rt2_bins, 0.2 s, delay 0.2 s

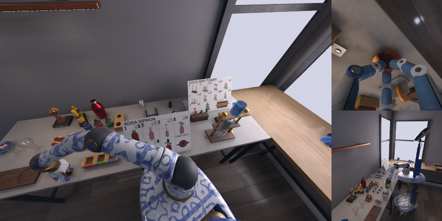R 479 541 31, 18 20 -96, 6 98 21, 10, tips 0 -11 146, 13 7 147, -12 7 146. Base. Camera 7 110 790, 56 -35 -75, -53 -85 0

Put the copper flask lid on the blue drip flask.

0 128 128 132 128 128 128 255 128 128 128 128 128 128 128 128 128 128 128 128
